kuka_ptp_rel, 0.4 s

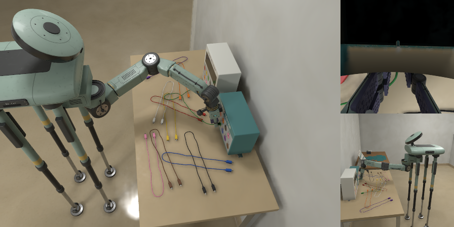R joints -35 104 95 86 -94 -77 -52, 852 -79 62, 24 0 -97, 2 -100 0, 21. Torso joints 608. Base. Camera 477 -896 1175, 9 63 -77, 99 -14 0

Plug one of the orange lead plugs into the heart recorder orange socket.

PTP_REL {A1 -6.25, A2 1.49, A3 -3.77, A4 5.94, A5 -2.36, A6 -1.00, A7 6.73}
GRIP(34.2)
